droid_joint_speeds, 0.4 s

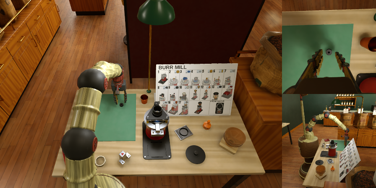R joints 34 33 27 70 0 50 -8, 595 -387 65, -1 0 -100, -45 -89 0, 47. Torso joints 144. Base. Camera -230 -119 1084, 59 -31 -75, -47 -88 -1

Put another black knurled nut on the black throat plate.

[0.00, 0.08, 0.03, -0.02, 0.00, -0.08, 0.00, 0.64, 0.000, 0.000, 0.000, 0.000]
